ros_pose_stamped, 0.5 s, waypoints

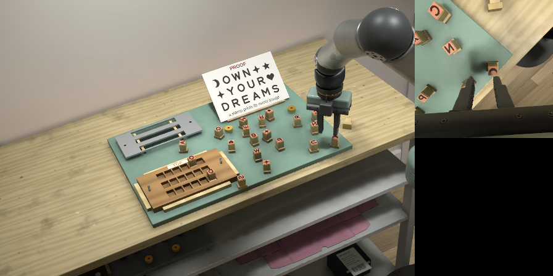R 236 -276 82, 0 -1 -100, -69 72 -1, 30. Base. Camera 970 829 1107, -26 -75 -61, -91 41 -12
pose: {position: {x: 0.2357, y: -0.2765, z: 0.0822}, orientation: {x: 0.375, y: -0.927, z: 0.007, w: 0.001}}
gripper: {position: 0.0302}
base: {forward: 0.0000, left: 0.0000, turn_left: 0.000}

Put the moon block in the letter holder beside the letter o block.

pose: {position: {x: 0.2158, y: -0.2712, z: 0.0757}, orientation: {x: 0.372, y: -0.928, z: 0.003, w: 0.002}}
base: {forward: -0.0006, left: 0.0000, turn_left: 0.000}
